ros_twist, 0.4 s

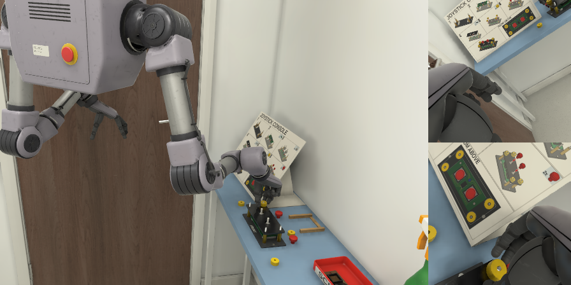R 406 -410 863, -1 0 -100, 95 -30 -1, 29, tips 15 25 124, 22 69 125, 5 69 125, -11 40 65, -27 37 58. L 319 190 1019, 0 -1 -100, -70 72 0, 96, tips 15 12 123, 26 -105 124, 5 -106 125, -16 -106 122, -40 -102 103. Base. Camera -721 -684 1484, 87 37 -34, 41 -91 6

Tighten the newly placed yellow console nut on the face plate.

right_twist: {linear: {x: -0.004, y: -0.004, z: -0.003}, angular: {x: -0.01, y: 0.00, z: 1.96}}
right_gripper: {position: 0.030}
right_thumb: {thumb_x: -0.003, thumb_y: -0.001, thumb_z: 0.000}
right_index: {index_x: 0.000, index_y: 0.000, index_z: 0.000}
right_middle: {middle_x: 0.000, middle_y: 0.000, middle_z: 0.000}
right_ring: {ring_x: 0.000, ring_y: 0.000, ring_z: 0.000}
right_little: {little_x: 0.001, little_y: 0.000, little_z: 0.002}
left_twist: {linear: {x: 0.000, y: 0.000, z: 0.000}, angular: {x: 0.00, y: 0.00, z: 0.00}}
left_gripper: {position: 0.096}
left_thumb: {thumb_x: 0.000, thumb_y: 0.000, thumb_z: 0.000}
left_index: {index_x: 0.000, index_y: 0.000, index_z: 0.000}
left_middle: {middle_x: 0.000, middle_y: 0.000, middle_z: 0.000}
left_ring: {ring_x: 0.000, ring_y: 0.000, ring_z: 0.000}
left_little: {little_x: 0.000, little_y: 0.000, little_z: 0.000}
cmd_vel: {linear: {x: 0.000, y: 0.000}, angular: {z: 0.000}}
